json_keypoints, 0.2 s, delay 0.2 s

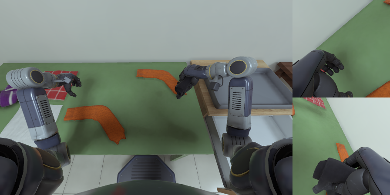R 476 -189 975, 11 13 -98, 64 75 17, 13, tips 14 27 126, 22 55 127, 4 55 127, -13 52 122, -27 49 110. L 477 371 932, 0 0 -100, -100 0 0, 53, tips 15 -13 125, 21 -81 126, 4 -81 125, -13 -81 122, -27 -83 109. Base. Head 0 56. Camera 107 -3 1411, 56 0 -83, 0 -100 0
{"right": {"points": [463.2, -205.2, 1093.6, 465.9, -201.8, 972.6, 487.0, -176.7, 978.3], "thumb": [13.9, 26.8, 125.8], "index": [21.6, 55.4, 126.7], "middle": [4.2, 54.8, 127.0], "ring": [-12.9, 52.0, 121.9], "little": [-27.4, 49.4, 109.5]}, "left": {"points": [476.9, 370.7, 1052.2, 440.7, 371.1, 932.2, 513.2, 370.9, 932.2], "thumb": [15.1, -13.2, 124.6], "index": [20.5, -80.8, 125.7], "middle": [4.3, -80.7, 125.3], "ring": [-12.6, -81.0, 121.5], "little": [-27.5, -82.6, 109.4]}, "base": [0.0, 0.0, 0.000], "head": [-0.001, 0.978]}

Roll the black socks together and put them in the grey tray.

{"right": {"points": [458.9, -202.2, 1096.3, 466.4, -193.3, 976.4, 479.0, -178.3, 980.0], "thumb": [15.4, 35.6, 124.6], "index": [21.1, 50.8, 125.4], "middle": [3.7, 51.3, 124.9], "ring": [-12.7, 51.0, 121.5], "little": [-27.1, 50.1, 109.5]}, "left": {"points": [472.7, 373.8, 1053.3, 436.8, 373.9, 933.2, 509.5, 373.8, 933.5], "thumb": [15.1, -12.9, 124.7], "index": [21.0, -80.5, 125.4], "middle": [4.4, -80.9, 125.4], "ring": [-12.6, -81.2, 121.6], "little": [-27.4, -82.8, 109.4]}, "base": [20.4, -19.3, 0.000]}
